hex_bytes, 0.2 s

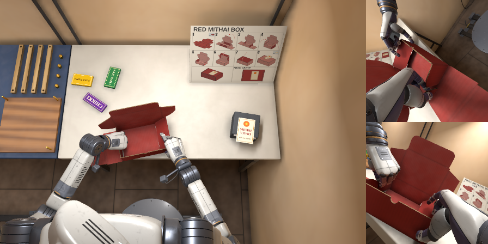R -84 1331 309, -39 82 41, -23 -52 82, 50, tips 13 1 124, 15 90 126, 7 41 73, -10 40 65, -21 40 59. L -297 1348 323, -22 89 39, -97 -24 -1, 0, tips 15 -40 124, 17 -52 125, 7 -45 63, -10 -43 56, -22 -42 51. Base. Camera 2188, 0 96 29, 100 0 0

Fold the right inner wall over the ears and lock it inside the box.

7E980A80F86875E92AA4C81380E802800800800800800800800800800800800800800800800800800800FFF800800800800800800800800800800800800800800800800800800
